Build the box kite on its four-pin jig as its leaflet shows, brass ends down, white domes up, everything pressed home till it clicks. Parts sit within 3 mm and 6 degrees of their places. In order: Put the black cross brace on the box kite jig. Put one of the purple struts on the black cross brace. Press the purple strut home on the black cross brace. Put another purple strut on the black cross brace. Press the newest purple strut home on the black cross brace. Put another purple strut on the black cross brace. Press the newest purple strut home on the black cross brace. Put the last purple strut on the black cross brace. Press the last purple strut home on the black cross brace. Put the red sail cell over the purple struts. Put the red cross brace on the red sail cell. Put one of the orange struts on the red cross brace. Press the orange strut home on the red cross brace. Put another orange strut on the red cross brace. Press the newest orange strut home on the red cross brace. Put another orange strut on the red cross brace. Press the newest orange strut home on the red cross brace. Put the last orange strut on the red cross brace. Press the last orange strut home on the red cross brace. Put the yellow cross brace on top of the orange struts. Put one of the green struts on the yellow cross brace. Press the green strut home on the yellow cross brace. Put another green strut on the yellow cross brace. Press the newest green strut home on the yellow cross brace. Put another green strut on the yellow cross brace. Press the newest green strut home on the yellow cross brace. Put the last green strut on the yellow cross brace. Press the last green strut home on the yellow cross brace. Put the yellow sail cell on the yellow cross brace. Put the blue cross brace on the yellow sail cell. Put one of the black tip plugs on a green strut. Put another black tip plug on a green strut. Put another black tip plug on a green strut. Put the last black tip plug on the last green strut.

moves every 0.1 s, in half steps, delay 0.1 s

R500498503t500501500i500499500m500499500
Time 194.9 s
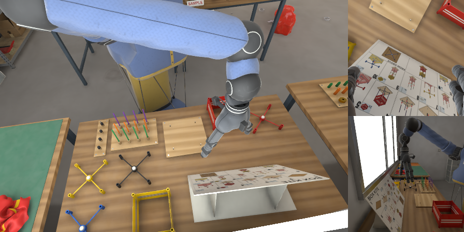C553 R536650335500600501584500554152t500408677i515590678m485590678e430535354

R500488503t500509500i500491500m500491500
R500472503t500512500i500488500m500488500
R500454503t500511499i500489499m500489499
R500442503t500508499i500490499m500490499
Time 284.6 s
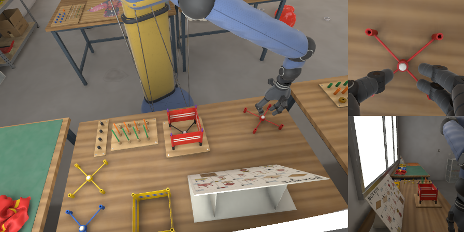C553 R608701404499600500599501514041t500467676i515531678m485531678e512563411

hold
hold
hold
R500498500
hold
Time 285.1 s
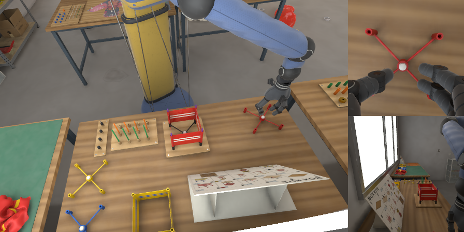C553 R608701404500600500599500514042t500467677i515531678m485531678e512563411

hold
hold
R498518503
R496536505
R495544506500502500500
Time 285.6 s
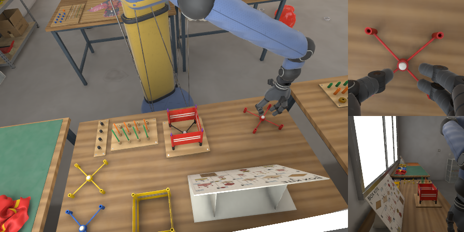C553 R607704404500600500599500514042t500467677i515531678m485531678e513566412

R498538503
R498534503
R499528504
R500518503
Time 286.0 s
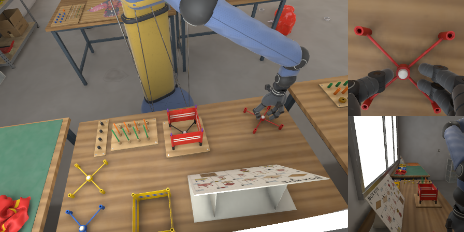C553 R607713404499600500599501513042t500467677i515531678m485531678e514572416

hold
hold
hold
R497496500t500505500i500496501m500496501
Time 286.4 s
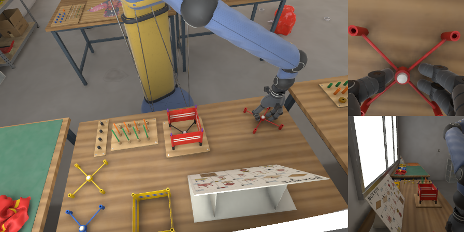C553 R607714404500600500599500513042t500467677i515531678m485531678e514572417

hold
R497498500t500505500i500495500m500495500
Rt500505500i500494500m500494500
Rt500501500i500494500m500499500
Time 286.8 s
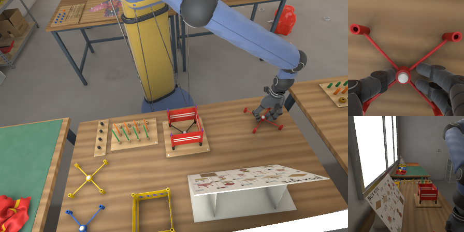C553 R607714404500600500599500513033t500472677i515527679m485528679e514572416

R499494502t500504499i500496499m500496499
R499478502t500509497i500494498m500493498
R493458502t500514495i500492496m500490496e495472481
R467442497i500492497m500491497e469456449
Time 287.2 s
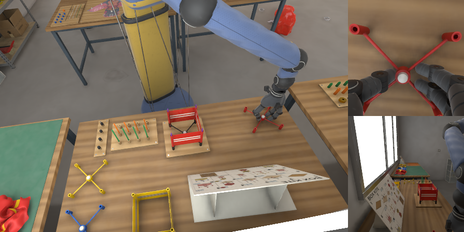C553 R606710403500600500599500513031t500473677i515525678m485526678e512569413

R438436491t500513496i500490497m500490497e438452427
R417436482e421454419
R408440483e415456424
R404442482e412458430
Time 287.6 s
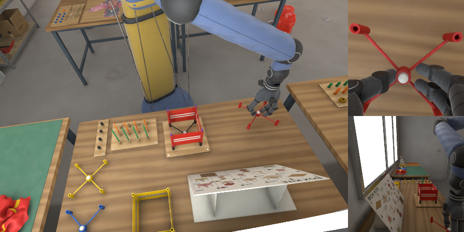C553 R588695400501600499599500513030t500473676i515525678m485526678e495557396

R407440482e416460438
R408440483e414458444
R408440483e415458450
R407440482e415460456
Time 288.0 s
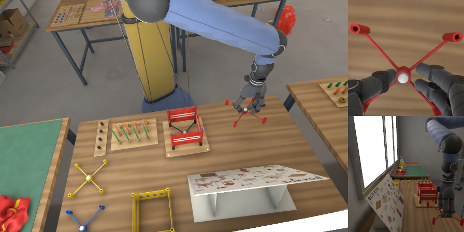C553 R571684396501600499599499513030t500473676i515525678m485526678e476547382

R406442484e414458460
R407442482
R404444482
R403452481
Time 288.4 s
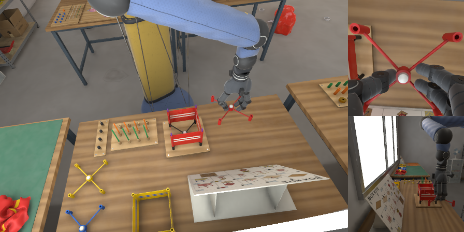C553 R551672392501600499599499513030t500473676i515525678m485526678e455538374

R398464480e403472477
R395478481e403478481
R393488481e404486485
R393494481e396492489
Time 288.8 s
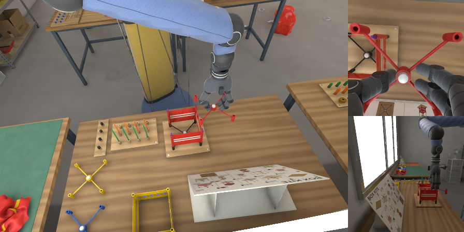C553 R528668387500600499599500513030t500473676i515525678m485526678e433533369

R395490478e395490493
R395490481e397488497
R401496483
R430508488
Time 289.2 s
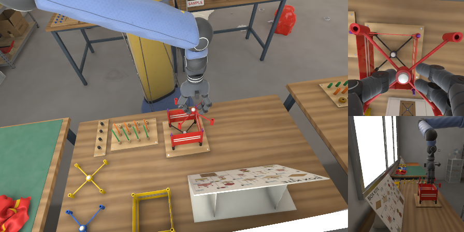C553 R506667382500600499599500513030t500473676i515525678m485526678e411530369

R462516493
R487516500
hold
R500498503
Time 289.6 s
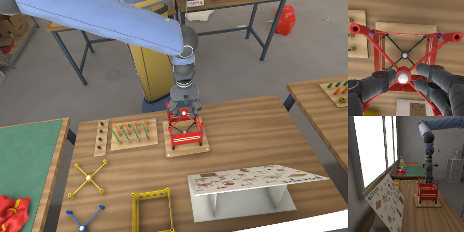C553 R501669381500600500599500513030t500473676i515525678m485526678e407532369

hold
hold
hold
R500500503
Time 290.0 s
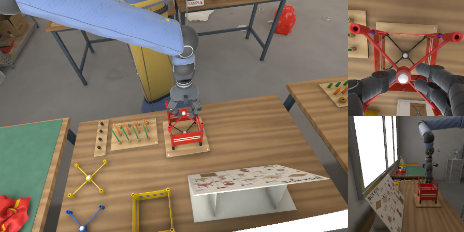C553 R500669381500600500599500513030t500473676i515525678m485526678e406532369

R502504504500498500500
R502506504498496499500
R501506506498496499500
R499508504
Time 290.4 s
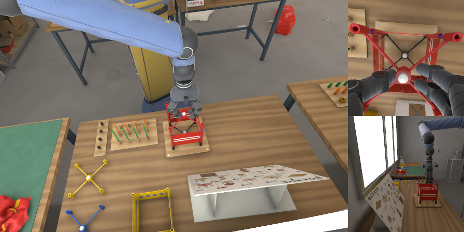C553 R501671381500600499599500515030t500473676i515525678m485526678e406533369

R499508504500498500500
R500508503
R502506504
R500506503
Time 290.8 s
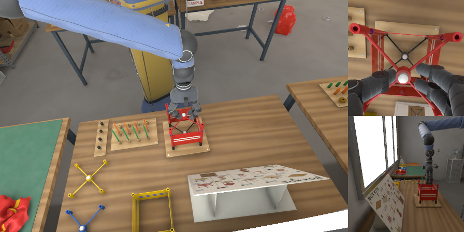C553 R501673381500600499599500516030t500473676i515525678m485526678e407534369

R500496503
Rt500510497i500491498m500492498
hold
hold
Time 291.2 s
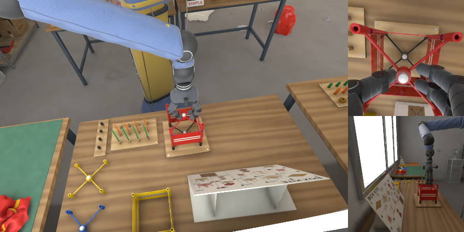C553 R501673381501600499599500516030t500473676i515525678m485526678e407534369

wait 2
R500498503t500509497i500492497m500493498
R500500503i500493498
R500502503
R500504503
R500504503
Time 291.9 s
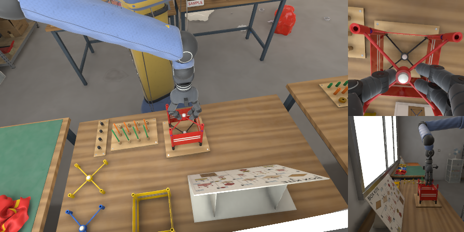C553 R501674381500600499599500516030t500473676i515526678m485526678e407535369

R500504503
R502504504
R502504504
R500502503
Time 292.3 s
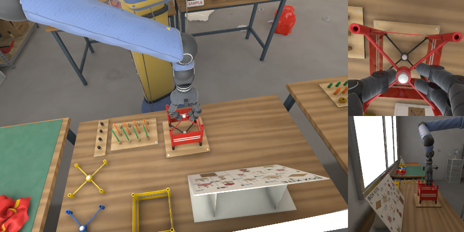C553 R501676381500600499599500516030t500473676i515526678m485526678e407536369

R500502503
R500504503
R502504504i500492498
R502506504t500510497i500491497m500492498
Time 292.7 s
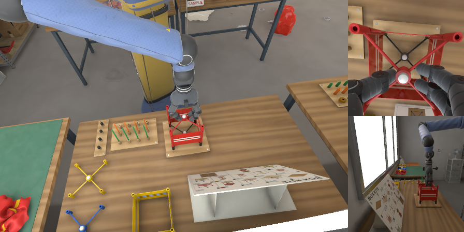C553 R501676381501600499599500516030t500473676i515525678m485526678e407536369

R500508503499500502500t500512497m500491498
R500496503500500500500i500490498
R500496503500500500500i500491498
Ri500490497
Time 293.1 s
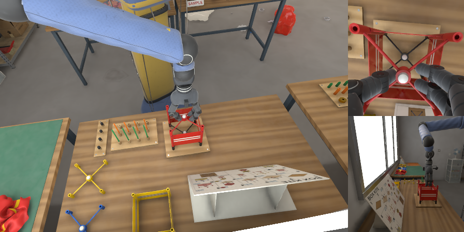C553 R501676381500600499599500516030t500473676i515525678m485526678e407537369

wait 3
R502502504t500515495i500489497m500489497
R502506504t500521492i500484495m500484495
R500510503t500522492i500483495
R500514503m500483495
